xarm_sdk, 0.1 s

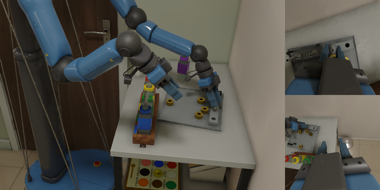R 609 -247 291, 60 29 -74, 44 -90 0, 42. L 724 82 71, 47 -14 -87, -29 -96 0, 26. Base. Camera 771 -1067 807, -26 80 -54, 94 33 2
right.set_servo_cartesian([608.6, -246.7, 290.9, -179.9, -41.9, 26.0])
right.set_gripper_position(380)
left.set_servo_cartesian([724.1, 81.5, 70.9, -179.8, -29.0, -17.1])
left.set_gripper_position(240)
base.move(0.0, 0.0, 0.0)

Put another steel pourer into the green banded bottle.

right.set_servo_cartesian([608.5, -246.8, 290.9, -179.9, -41.9, 26.0])
left.set_servo_cartesian([723.5, 81.0, 62.5, -179.8, -29.0, -17.0])
base.move(0.1, 0.1, 0.0)
